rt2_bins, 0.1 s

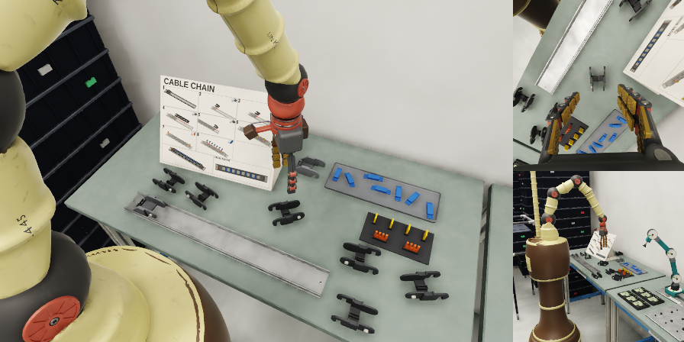R 531 -97 190, 0 1 -100, 78 63 1, 80. Base. Camera 37 -313 824, 56 35 -75, 45 -89 -8

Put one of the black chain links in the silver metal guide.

0 128 128 123 128 128 128 100 128 128 128
